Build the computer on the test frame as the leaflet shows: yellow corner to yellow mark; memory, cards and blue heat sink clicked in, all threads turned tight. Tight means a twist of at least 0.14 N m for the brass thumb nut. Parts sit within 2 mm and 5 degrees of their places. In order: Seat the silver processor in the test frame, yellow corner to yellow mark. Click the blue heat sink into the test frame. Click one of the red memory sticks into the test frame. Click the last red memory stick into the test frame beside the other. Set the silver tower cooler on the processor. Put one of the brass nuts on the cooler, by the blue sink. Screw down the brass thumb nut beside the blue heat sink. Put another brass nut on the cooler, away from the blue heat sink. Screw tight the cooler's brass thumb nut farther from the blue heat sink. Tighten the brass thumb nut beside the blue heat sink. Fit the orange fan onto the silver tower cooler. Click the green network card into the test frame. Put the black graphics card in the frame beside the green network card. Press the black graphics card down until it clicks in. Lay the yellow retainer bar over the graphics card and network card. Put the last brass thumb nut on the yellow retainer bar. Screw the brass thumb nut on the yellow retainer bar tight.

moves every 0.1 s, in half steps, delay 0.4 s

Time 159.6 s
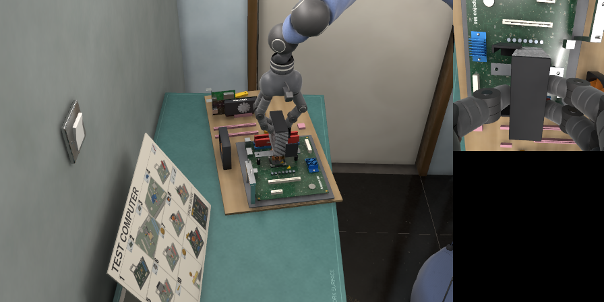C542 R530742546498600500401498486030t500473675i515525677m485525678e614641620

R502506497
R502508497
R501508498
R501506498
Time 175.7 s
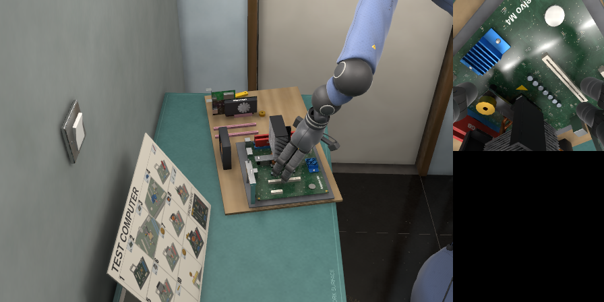C542 R541768534476595518439500421111t500432677i515566678m485566678e610643607

R457496528
R456498506
R491498481
R533496467e503494482
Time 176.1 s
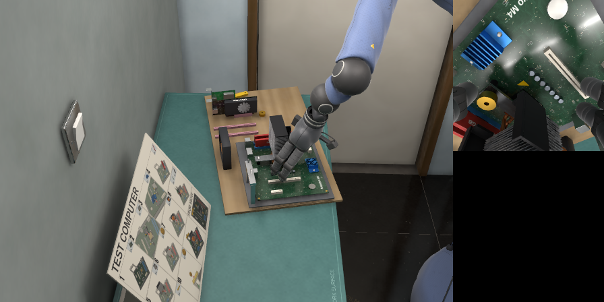C542 R538768538475595519439500420111t500432677i515566678m485566678e610643609

R541496453e501494471
R525496442e494502456
R517498470t500508501
R519500514t500508501
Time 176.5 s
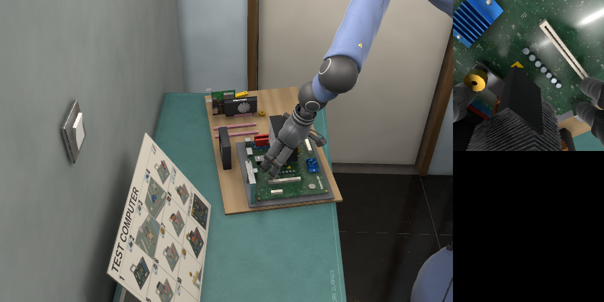C542 R536768537475595519440500420116t500427676i515566678m485566678e609644608

R504496550t500503500
R480496555t500499500
R459498530
R454500502e487512483
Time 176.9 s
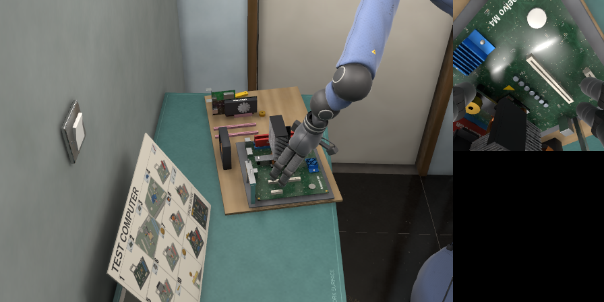C542 R540768532475595519440500420111t500433677i515566678m485566678e610643605

R491498481
R535496469
R541494453
R525496442
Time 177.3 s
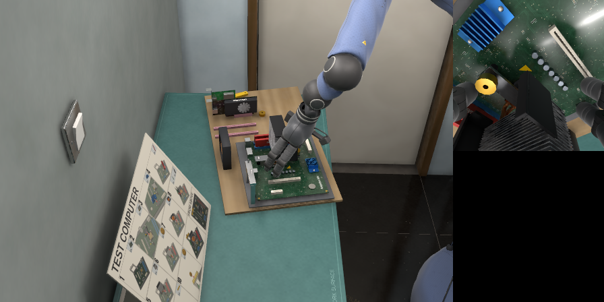C542 R534768540475595518440500420111t500433677i515566678m485566678e609645610

R517498470t500508501e500500480
R521500515t500509501
R505496548t500503500
R480496552t500499500
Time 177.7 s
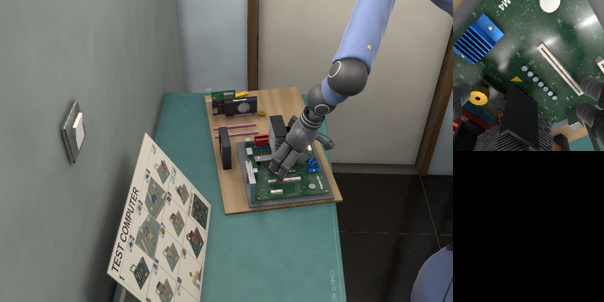C542 R539768532475595519440500420118t500426676i515566678m485566678e609644604

R459498530
R456500503
R491498481e494504478
R534496470e503492482
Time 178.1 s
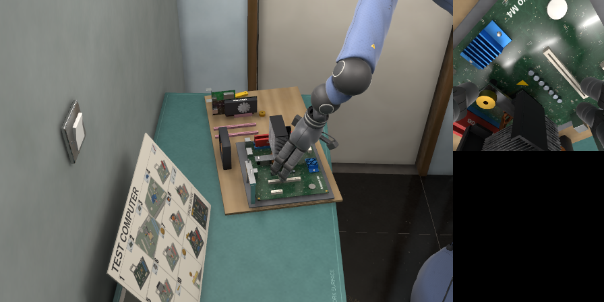C542 R538768539475595519440500420110t500433677i515566678m485566678e610644610

R541494453e501496471
R526496440t500505501e493504458
R518498468t500508501
R519500514t500508501
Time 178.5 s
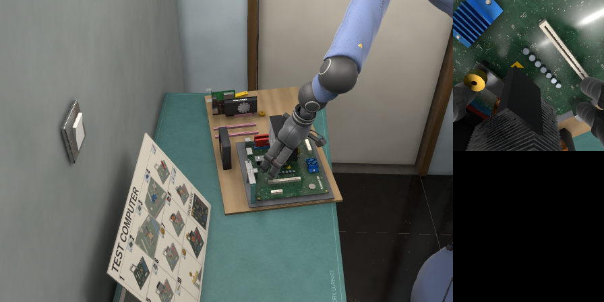C542 R534768538475595519440500420115t500429676i515566678m485566678e609645608

R504498550t500502500
R481496553t500499500
R459498530e495510511
R454498502
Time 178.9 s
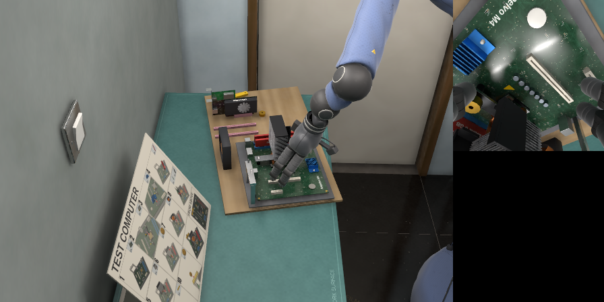C542 R540768531475595519440500420112t500432677i515566678m485566678e609644603

R491498481
R534496470
R541496453
R526496440t500505500
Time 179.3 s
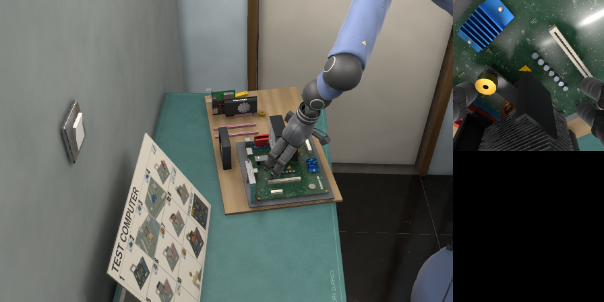C542 R534768540475595518440500420111t500432677i515566678m485566678e610644610

R519498470t500508501e498500479
R522500514t500509501e507494517
R519498528t500502500
R511496513
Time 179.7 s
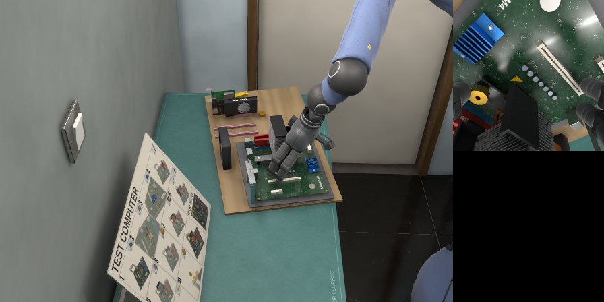C542 R538768533475595519440500420118t500426676i515566678m485566678e609644606

Rt500498500
hold
hold
hold
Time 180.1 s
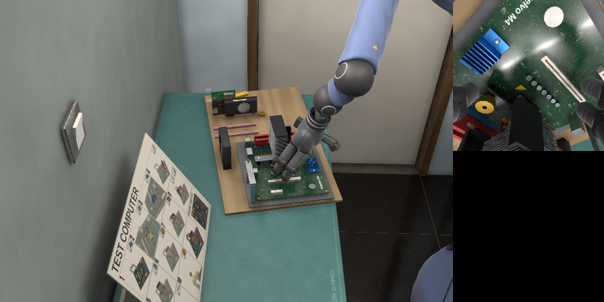C542 R542768534475595519440500420110t500433676i515566678m485566678e610643607

R502498501
R502498501
hold
hold
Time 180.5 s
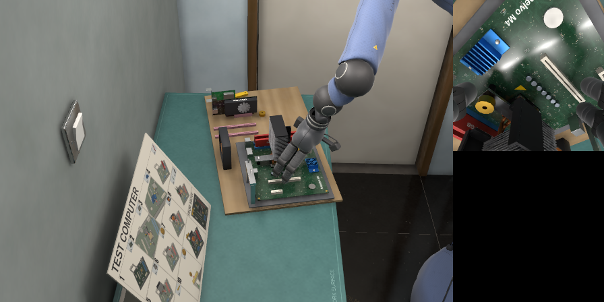C542 R542768534475595519440500420112t500432677i515566678m485566678e610643607

R486498519
R468498538
R455498529
R458498504
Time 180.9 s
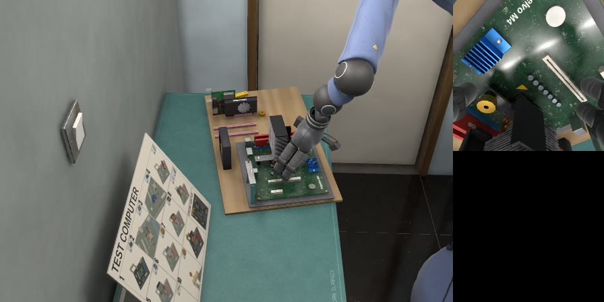C542 R542768535475595519440500420112t500432677i515566678m485566678e610643607

R497498480e495502479
R536498467
R539496452
R523496445t500505501
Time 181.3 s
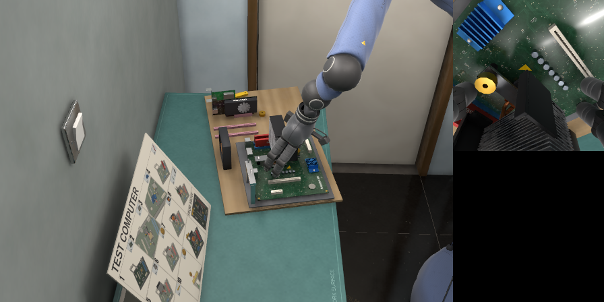C542 R533768540475595518440500420112t500432677i515566678m485566678e609646609

R518498476t500507501
R519498518t500507501e505494524
R501496550t500502500e507496542
R475496551e500506534
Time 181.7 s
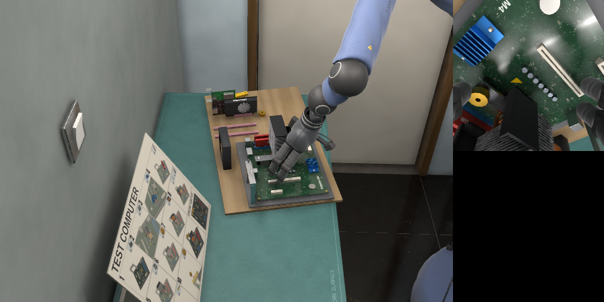C542 R539768532475595519440500420117t500427676i515566678m485566678e609644604

R457500528t500499500e490516510
R457500501
R496496478
R536496467
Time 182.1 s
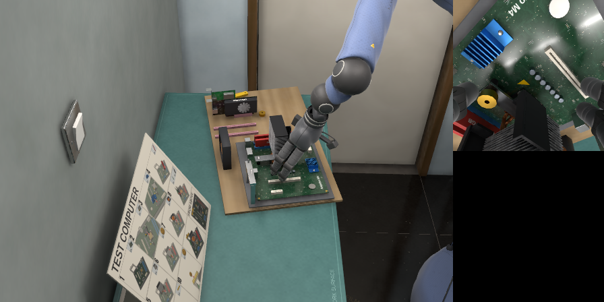C542 R538768539475595519440500420111t500433677i515566678m485566678e610644610

R539496452
R524496443e494502456
R518498476t500507501e500498483
R519498518t500508501
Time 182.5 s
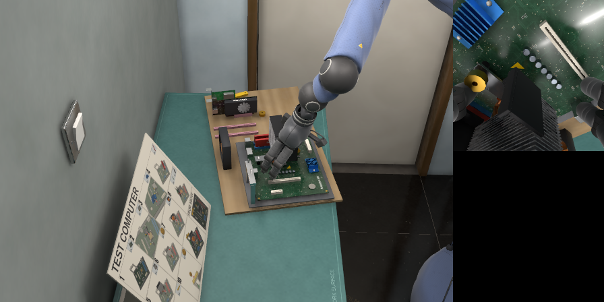C542 R535768538475595519440500420115t500429676i515566678m485566678e609645608

R501496550t500502500
R477496552
R457498528t500498500
R458500500t500499500e487512483
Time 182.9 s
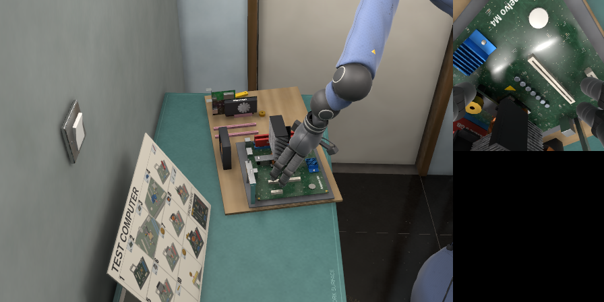C542 R540768532475595519440500420112t500432677i515566678m485566678e609644603

R495498479
R536496467
R539496452
R524496443
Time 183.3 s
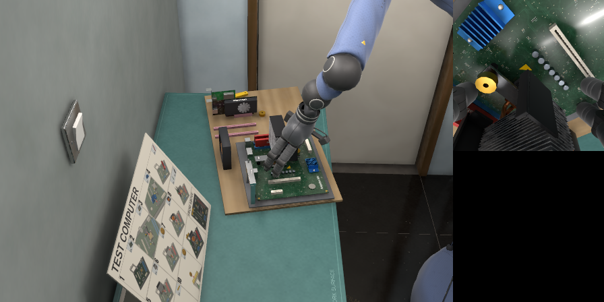C542 R534768540475595518440500420111t500432677i515566678m485566678e609645611

R518498476t500507501e499500484
R519500518t500508501e506494522
R501498550t500503500e506500544
R478496551t500499500
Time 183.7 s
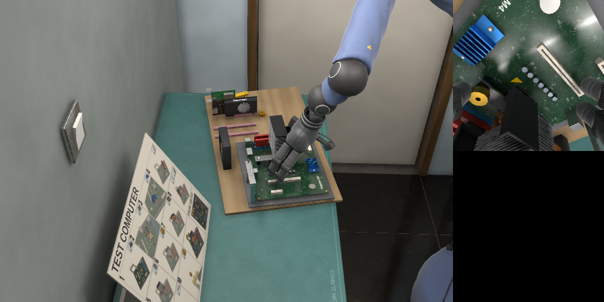C542 R539768533475595519440500420118t500426676i515566678m485566678e609644606

R457498528
R457498501
R495498479
R536496467e501494481
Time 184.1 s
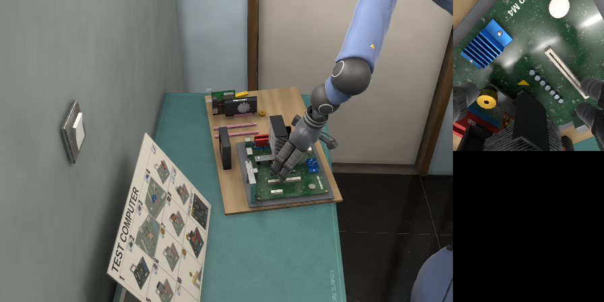C542 R538768539475595519440500420110t500433677i515566678m485566678e610644610

R539496452e501494468
R524496443t500505500
R518498476t500508501
R518500520t500508501
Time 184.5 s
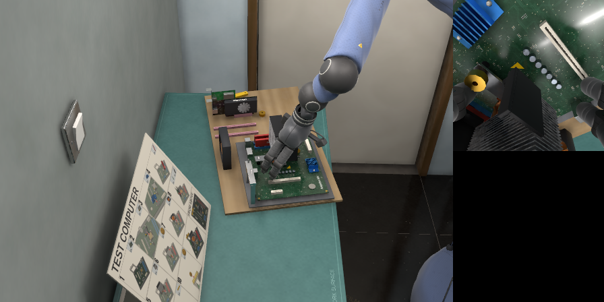C542 R536768537475595519440500420116t500428676i515566678m485566678e609645608

R501498550t500502500
R478496551t500499500
R459496527e494510508
R458498500e490510483
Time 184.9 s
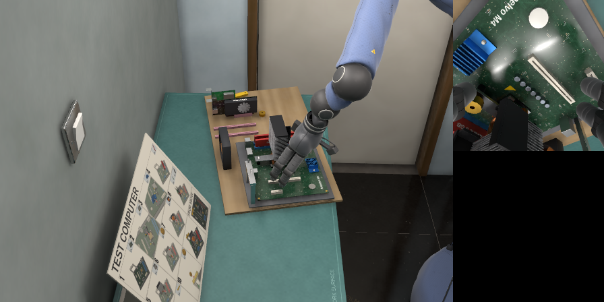C542 R540768533475595519440500420111t500433677i515566678m485566678e609644606

R495498479e494504481
R535498469e501498486
R539496452e498500472
R522496439e493506455
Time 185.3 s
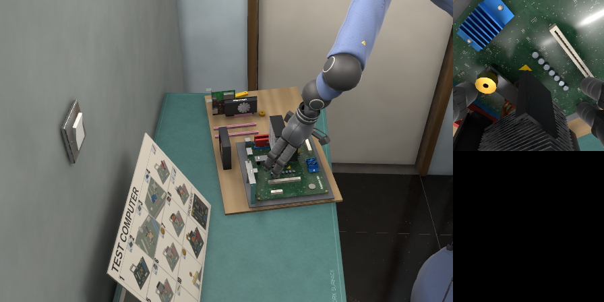C542 R533768540475595519440500420111t500432677i515566678m485566678e609645609

R506498455t500507501
Rt500508501
R501498498t500503500
Rt500500499
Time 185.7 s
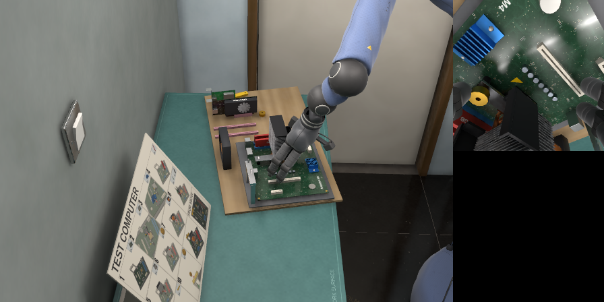C542 R539768532475595519440500420117t500426676i515566678m485566678e609644603

Rt500499500
hold
R502498497t500499500
R504498495
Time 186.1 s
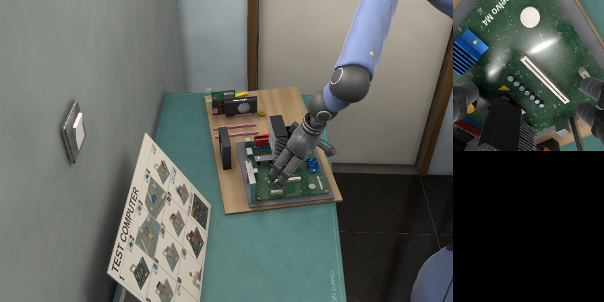C542 R538768529475595519440500420110t500434677i515566678m485566678e609645602

hold
hold
hold
R513498519
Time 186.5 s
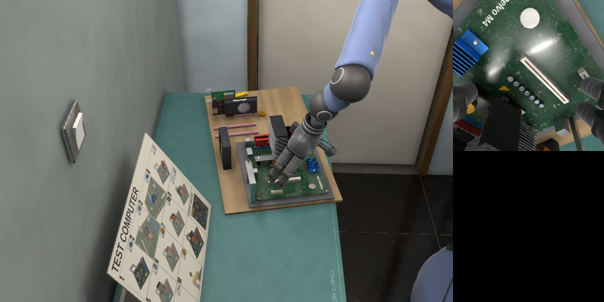C542 R539768529475595519440500420112t500432677i515566678m485566678e609645601

R521498540
R503496551
R475496548e499504532
R456498527e494508505
R456498500
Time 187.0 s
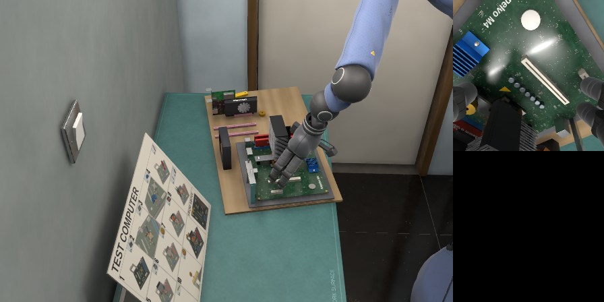C542 R540768530475595519440500420112t500432676i515566678m485566678e609645603

R495498479
R536498467
R541496450
R524496443t500506501
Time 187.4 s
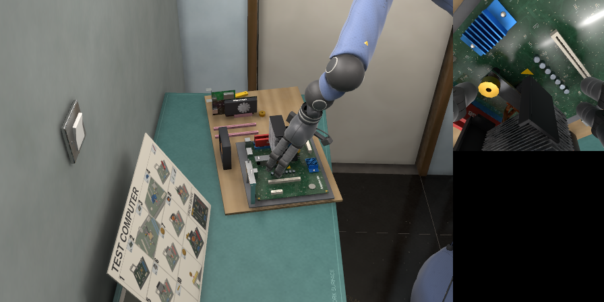C542 R536768540475595518440500420112t500432676i515566678m485566678e609644610

R518498476t500508501e499500484
R519500521t500508501e506494522
R501498550t500502500e506498544
R477496550t500499500
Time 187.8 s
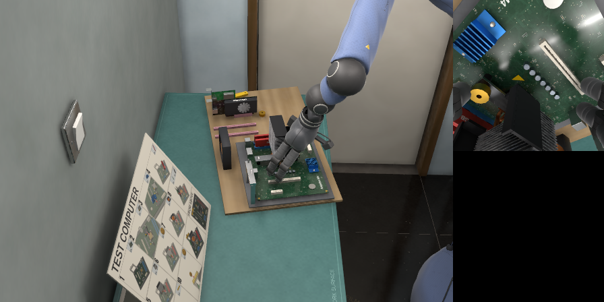C542 R539768533475595519440500420118t500426676i515566678m485566678e608645604

R459498527
R458498500
R495498479
R535496469
